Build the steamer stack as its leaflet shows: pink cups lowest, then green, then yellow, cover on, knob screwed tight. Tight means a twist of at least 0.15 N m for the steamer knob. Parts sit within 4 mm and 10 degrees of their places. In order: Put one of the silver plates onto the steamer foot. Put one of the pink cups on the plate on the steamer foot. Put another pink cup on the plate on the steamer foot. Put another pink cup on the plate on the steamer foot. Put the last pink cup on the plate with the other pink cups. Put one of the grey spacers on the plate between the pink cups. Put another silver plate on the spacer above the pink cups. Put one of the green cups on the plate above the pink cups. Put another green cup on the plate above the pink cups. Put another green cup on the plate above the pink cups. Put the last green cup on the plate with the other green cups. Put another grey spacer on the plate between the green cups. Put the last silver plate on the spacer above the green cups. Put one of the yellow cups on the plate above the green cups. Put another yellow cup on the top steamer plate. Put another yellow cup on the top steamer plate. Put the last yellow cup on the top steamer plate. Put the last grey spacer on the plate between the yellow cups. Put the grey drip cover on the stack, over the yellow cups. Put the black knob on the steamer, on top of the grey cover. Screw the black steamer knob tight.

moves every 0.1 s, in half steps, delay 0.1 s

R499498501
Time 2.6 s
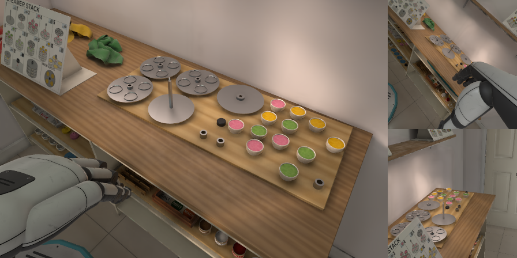C544 R456590289499600500529500596136t521485675i530648677m506649678r482650673l460647646e362517307

B501497499
B502489495
B505478489
B507468484
B509459480
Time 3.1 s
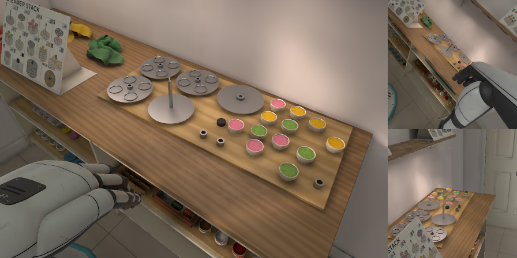C544 R464590285500600500532500595136t521485675i530648677m506649678r482650673l460647646e371517305

B510451476
B511444473
B513439470
B513436469
B513436469
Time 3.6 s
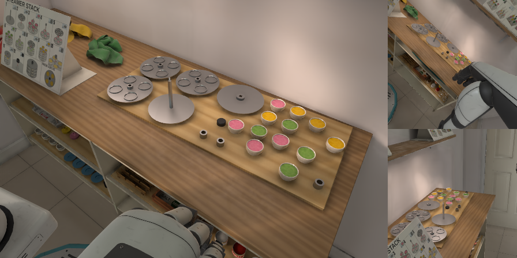C544 R493590269499600501541500591136t521485675i530648677m506649678r482650673l460647646e402517298

B513436469
B512440470
B511443472
B510450476
B509458479
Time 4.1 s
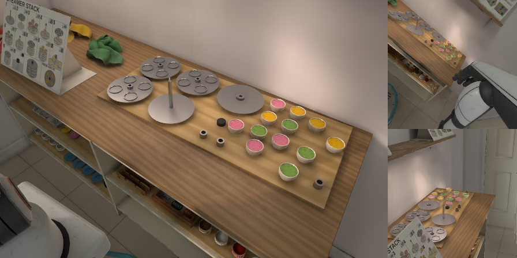C544 R521590248499600501551500586136t521484675i530648677m506649678r482650673l460647646e434517287

B507468484
B505478489
B503488494
hold
hold
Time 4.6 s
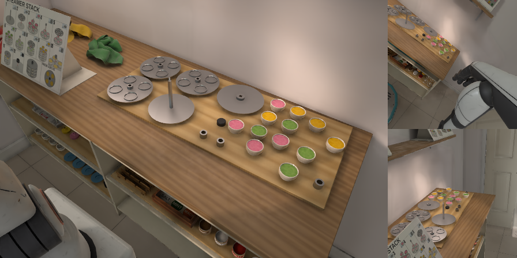C544 R530590241499600501554500584136t521484675i530648677m506649678r482650673l460647646e444517283

hold
hold
hold
Rr500498500
Ri502500500m501500500r500472500l501489505
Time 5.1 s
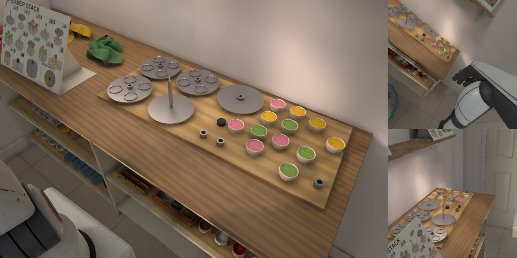C544 R529590241499600501554500584136t521485675i530648677m506649678r482649673l460647646e444517283

Ri503500500m502500500r501427480l505450508
Ri503500500m503500500r503414438l510415480
Rr503446427l509426439
Rr502483452l506465439
Rl500497462
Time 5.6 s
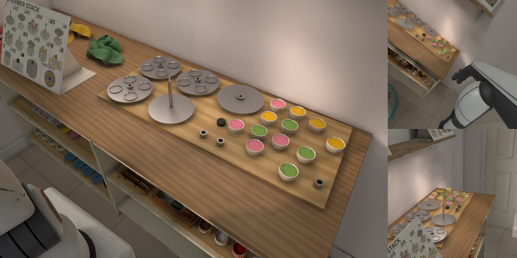C544 R529590241500600501554500584136t521484675i533648677m509649678r485557601l470553598e444517283

Rr501500497l500501492
R498498504t500502501i500494501m500497500r500501495l501501495
R498488508t500508501i500489501m500492500r500501495
R498480517t500513501i500486500m500488500l500501497
R497486538t500513501i500489500m500488500
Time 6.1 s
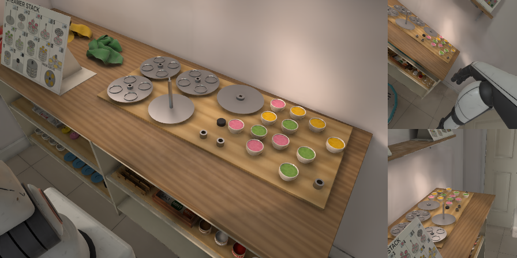C544 R529589242499600501554500584131t521488676i533639678m509643678r486557594l470555585e444517284

R495498564i501489500m500488500
R494508589i501487500m500488500
R495514605i500488500m500488500
R494520611t500502498i500488500m500488500
R493522608t500508499i500488500m500488500
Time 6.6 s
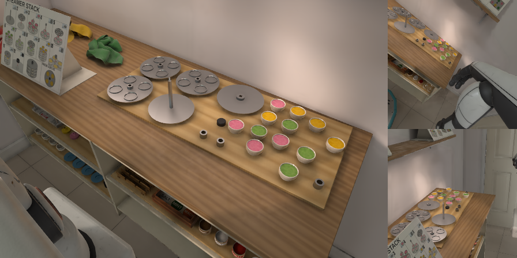C544 R528591266499600500554501584097t522501677i534617678m509621678r486557594l470556585e433515296

R492522606t500511500i500488500m500488500
R494522606t500512500i500488500m500488500
R494522606t500512500i500488500m500488500
R494522606t500512500i500488500m500488500
R494524611t500512500i500488500m500488500
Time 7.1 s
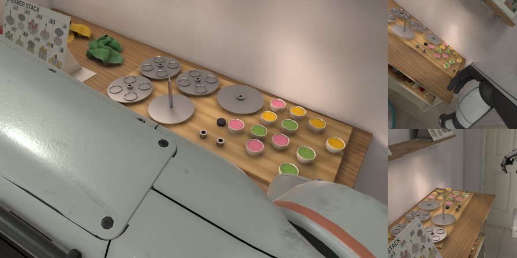C544 R527597292498600499554502584062t522517677i534599678m509603678r486557594l470556585e422515302

R494524611t500511500i500494500m500488500
R492524610t500511500i500496500m500495500
R493522608t500512500m500496500
R494522606t500512500
R494522606t500501500
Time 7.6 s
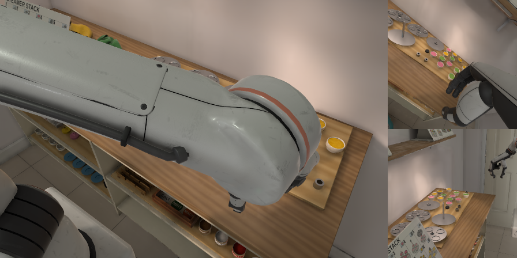C544 R525605325498600499554502584031t522538677i534589678m509590678r486557594l470556585e412516300

R494522606t500506499i499496499m500496499r500501498l500500498
R494522606t499503500i499500500m500499500r500501500l501500500
R495524609t500505500i500501500
R496522607t500503500i500500499m500499500
R495522609t500502500i501501500m500501500
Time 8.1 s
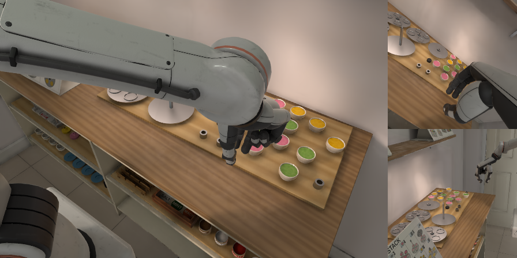C544 R523612354498600498554503584024t522543677i533588678m509588678r486558594l470556585e417515295

R493522608r500499500
R494524611i500501501
R496524607
R496522607
R493522608
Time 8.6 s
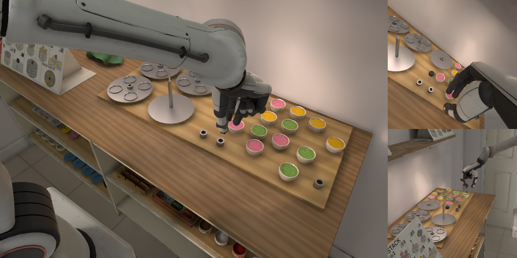C544 R522618381498600498554503584024t522544677i533589678m509589678r486557594l470556585e427515298

R493522608
R495524609504498497500
R496522607
R494522606505500498500
R494522606
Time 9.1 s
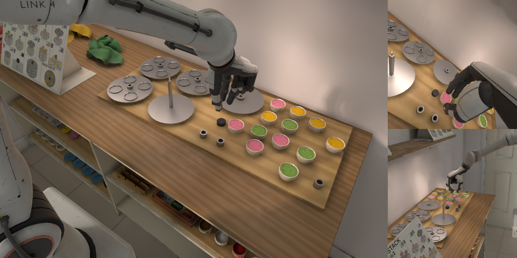C544 R520625413499600498554502584024t522544677i533589678m509589678r486557594l470556585e443517315

R494522606
R492524610
R490524609
R487524607
R481522605
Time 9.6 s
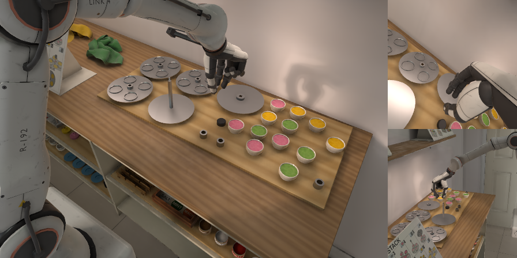C544 R518631440499600499554502584024t521544677i533589678m509589678r486557594l470556585e451523330

R476522602
R469522603
R462524599
R458522593
R457524586
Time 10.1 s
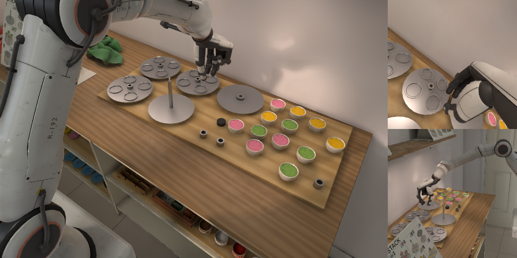C544 R508639471499600499554501584024t521544677i533589678m509589678r486557594l470556585e454537353

R463528573
R475528550
R489522526
R497512510
hold
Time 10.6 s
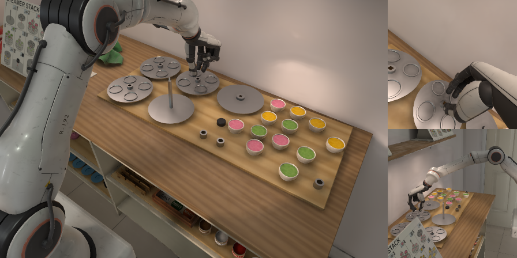C544 R502645483500600499553501584024t521544677i533589678m509589678r486557594l470556585e453545362

hold
hold
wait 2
R502496496
hold
hold
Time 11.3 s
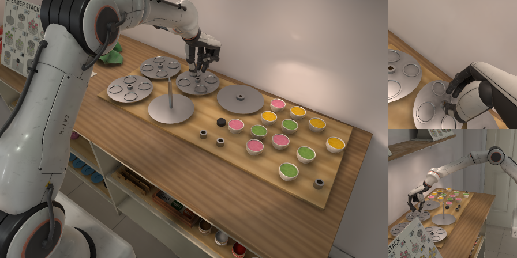C544 R502645483500600500554500584024t521544677i533589678m509589678r486557594l470556585e453545361

R500498496
hold
hold
R499508493
R495516487500502500500
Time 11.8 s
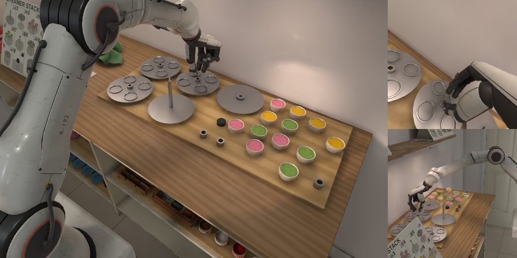C544 R502646482500600500554500584024t521544677i533589678m509589678r486557594l470556585e453545361

R496520489
R498516495
R501510498
hold
hold
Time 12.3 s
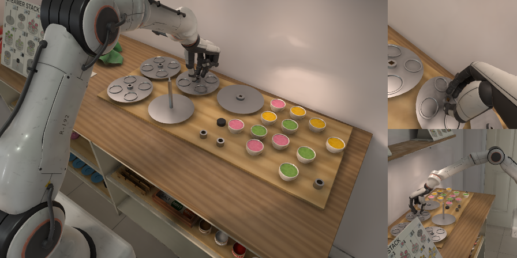C544 R502650481500600500554500584024t521544677i533589678m509589678r486557594l470556585e453545362

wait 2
R499498497
R499502497
R499506497
R500510496
R502510496
R501508498
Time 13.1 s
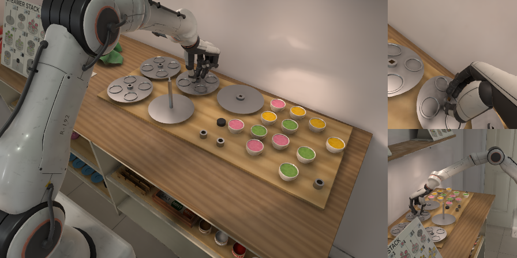C544 R502652481500600500554500584024t521544677i533589678m509589678r486557594l470556585e453546362

R501508498
R499508497
R501498498
hold
hold
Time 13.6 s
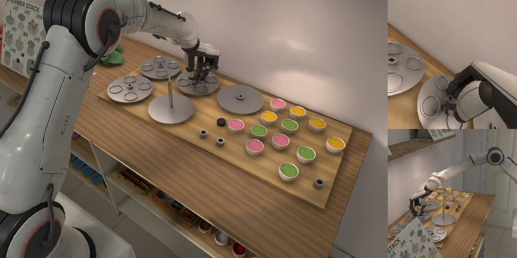C544 R502653481500600500554500584024t521544677i533589678m509589678r486557594l470556585e454546362

R500498496
hold
Rt500499500
Rt499500500i500499500
Rt500504500i500494500m500495500
hold
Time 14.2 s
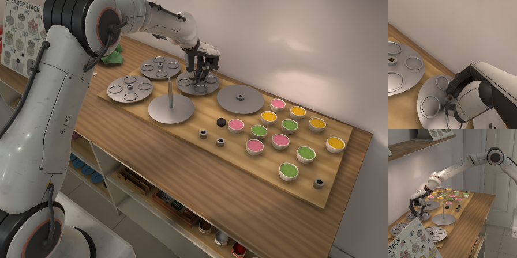C544 R502653481500600500554500584022t521545677i534587678m509588678r486557594l470556585e454546362

Rt500505500i500499500m500495500
Rt500500499i500498499m500499500
Rt501510497i499492498m500495498r500501498l500500498
Rt502519494i498488496m500491496r500500496l500500496
Rr500500496l501500496
Rr500500496l501501496
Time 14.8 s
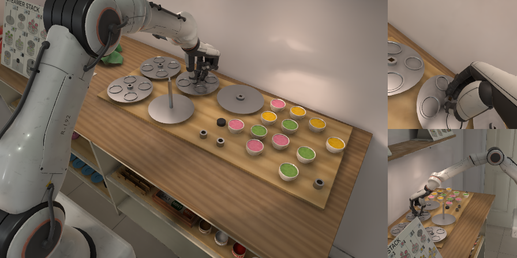C544 R502653481500600500554500584014t522548676i534584678m509584678r486557591l470556582e454546362

R499486497r500500496l501501496
R499470497r500500496
R501444498t502520494i498489497m499492496r500501496l500501497
R501422498t502522492i498488496m499490495r500501496l500501497
R498408495t502525492i498486496m499489495r499501496l500501497
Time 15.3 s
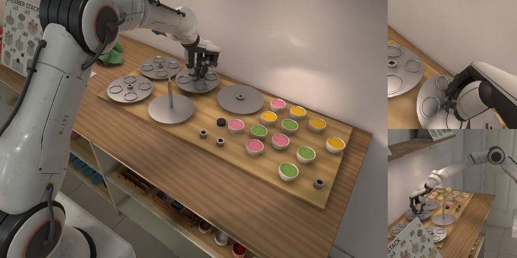C544 R502645481500600500554500584014t522549676i534584678m509584678r486557585l470557576e452543359

R496398494t502526491i497485495m500489495r499501497l500501497
R489402481498498499500r499501497
R480408463498496499500t503524491r500502498l500501498
R470422443500496500500
R462440428499494502500
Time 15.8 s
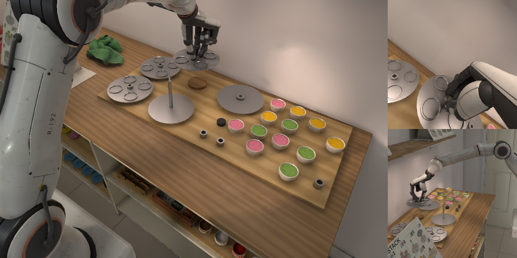C544 R498620476501600500553499585013t521550676i534584679m509583677r486559580l469559573e447531348

R456460418497494501500r499502499
R454474412497494501500
R452486409497494501500
R452494409497494501500
R455504415
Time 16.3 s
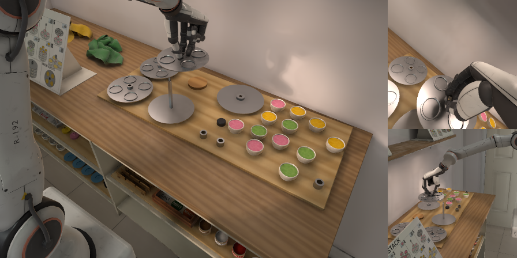C544 R486612453501600501548499588013t521550676i534584679m509583677r485561579l469559572e438519325

R460514427496496503500
R472522448
R483526471
R493520487
hold
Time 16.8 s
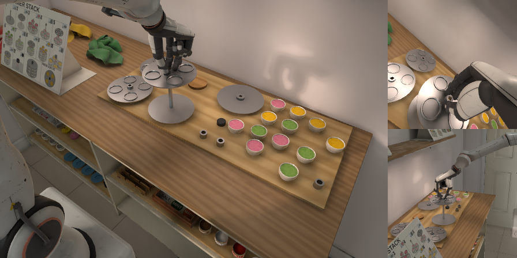C544 R478617439501600500546500589013t521550676i534584679m509583677r485561579l469559572e435516316

hold
R502498496500502500500
R501500498502510501500
R498500499505518503500
R501500498506522501500t504524491i497484494
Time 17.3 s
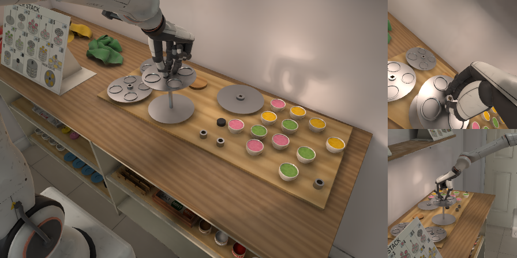C544 R478618439500600501551500586013t521550676i534584679m509583677r485561579l469559572e434516316

R501500498504520500500
R498500499502512501500
hold
hold
R502496496
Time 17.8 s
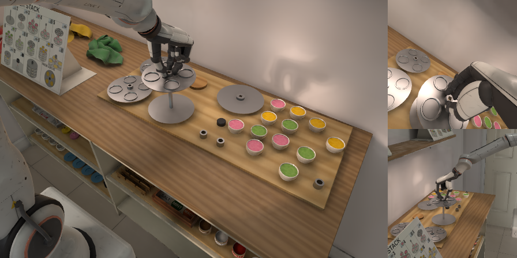C544 R478619440499600503561498580012t521550676i535584678m509583677r485561579l469559572e434516316

hold
R502500496501502498500
R500504496
R500508496
R501508498
R501506498
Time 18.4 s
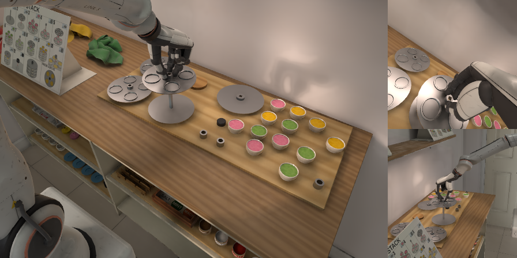C544 R478621439500600503561497579012t521550676i535584678m509583677r485561579l469559572e434516317

R499506497
R499506497
R501508498
R501508498t505525492i496484494
R499508497
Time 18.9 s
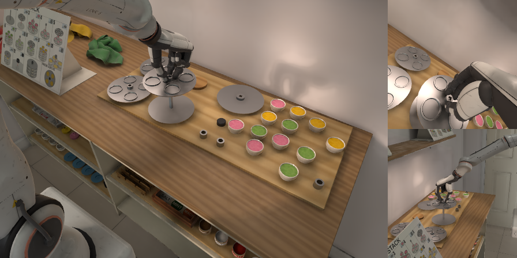C544 R478624439500600503561497579012t521550676i535584678m509583677r485561579l469559572e434517318

R499506497
R501506498
R502502496
hold
R499496497502502501500
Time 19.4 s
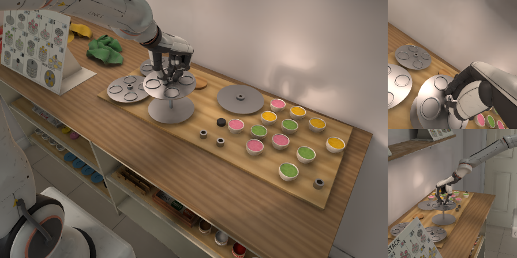C544 R478626439500600503561497579013t522549676i535584678m509583677r485561579l469559572e435517318

hold
R501496498500500500500
hold
hold
R500498496t502525491i497486495
R499510497
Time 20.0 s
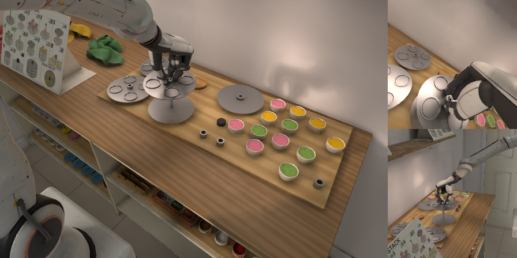C544 R478626439500600504562497579013t522549676i535584678m509583677r485561579l469559572e435517319

R501522498
R501534498500498500500
R501542498
R501548498
R501548498
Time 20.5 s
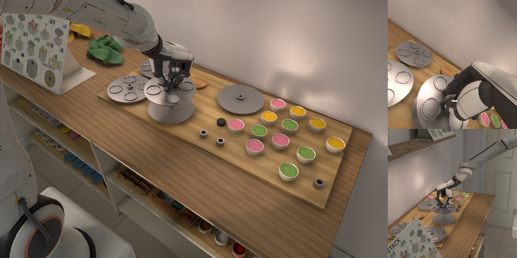C544 R478635439499600503561498579012t521550676i535584678m509583677r485561579l469559572e436518324

R501550498502498501500
R501548498
R502546496
R501540498501498498500
R501530498
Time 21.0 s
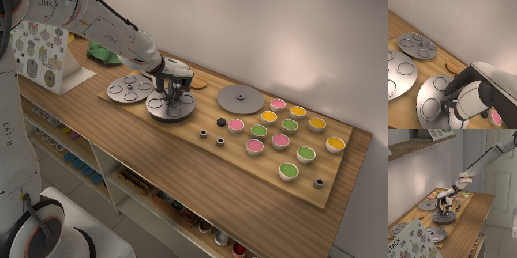C544 R478648439499600503560498580012t521550676i535584678m509583677r485561579l469559572e438520329

R501520498
R501506498
hold
R501498498
hold
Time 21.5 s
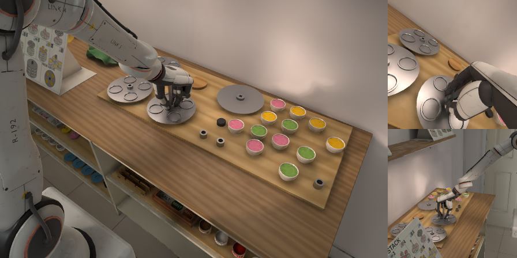C544 R478653439499600503559498580012t521550676i535584678m509583677r485561579l469559572e439522332

hold
R501498498500504500500
R501498498500506500500
hold
R501498498502502501500
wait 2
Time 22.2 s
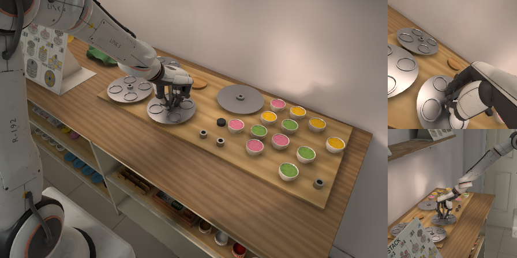C544 R478653439499600504562498579012t521550676i535583678m509583677r485561579l469559572e439522333

R501498498501504498500
R501498498501506498500
R501498498500504500500
hold
hold
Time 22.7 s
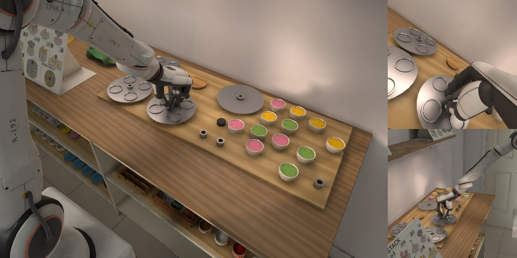C544 R478653439499600503564498577012t520550676i535583678m509583677r485561579l469559572e439522333

R501496498
hold
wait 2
R501498498t504521493i497488496m499490496
Rt502509497i498495498m500496498
Rt500499500i500501500m500501500
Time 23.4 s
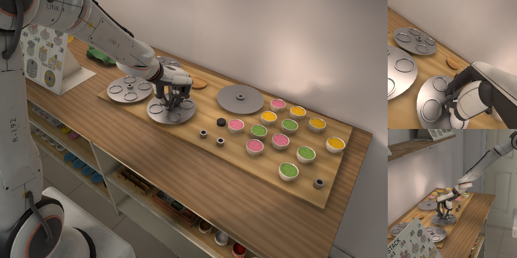C544 R478653439499600503564498577013t520549676i535584678m508583677r485561579l469559572e439522333

Rt500499500i500501500
Rt500499500i500502500m500502500
Rt500498500i500502500m500502500r501500500l499500500
Rt500497500i500504500m500504500
Rt500496500
Ri500502500m500501500
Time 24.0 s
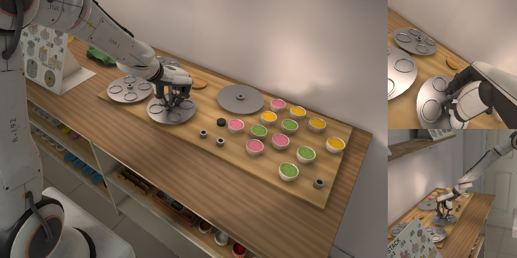C544 R478653439499600504564498577021t520545676i535588679m509588677r486561579l468559572e439522333

Rr499500500l501500500
hold
R502490496
R507480495
R527476487t501501500i499501500m500501500r500500504l500500503
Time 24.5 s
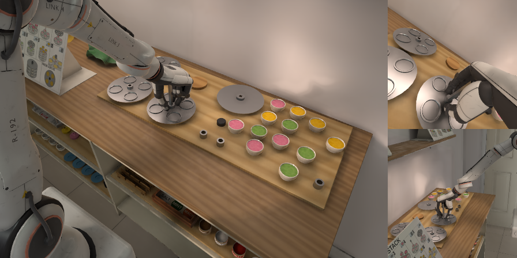C544 R479651439499600504564498577024t520543676i535589679m509588677r486561579l468559572e439521332

R546478478500498500500i499500499r500498505l501497507
R564482469500496500500r500497510l502496506
R574484468497494501500l502498506
R575486466497494501500r500500505l501501504
R570488468498494499500r500500503l500501504
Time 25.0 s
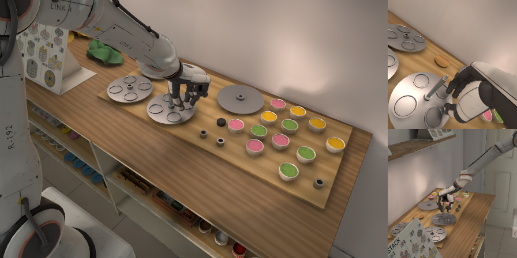C544 R494647433499600503562499579024t521544676i534589678m509589677r486558590l470556580e442520328

R566490470i499500500r500500503
R565492472498496499500
R566494470498494499500r500499502l501499501
R571492469498494499500l501499501
R580492464498494499500
